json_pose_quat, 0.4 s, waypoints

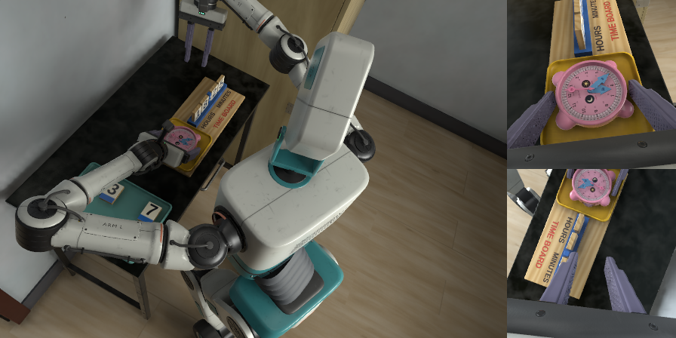R 576 -101 195, -20 24 -95, 77 64 0, 43. L 430 47 37, 33 -65 -68, -89 -46 0, 115. Base. Camera -150 453 1072, 31 -45 -84, -61 -77 19
{"right": {"position": [0.576, -0.101, 0.195], "rotation": [0.143, -0.422, -0.893, -0.066], "gripper": 0.043}, "left": {"position": [0.430, 0.047, 0.037], "rotation": [0.210, 0.782, -0.477, 0.340], "gripper": 0.115}, "base": [0.000, 0.000, 0.000]}

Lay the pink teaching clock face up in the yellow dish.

{"right": {"gripper": 0.044}, "left": {"position": [0.430, 0.048, 0.042], "rotation": [0.211, 0.782, -0.477, 0.341]}}
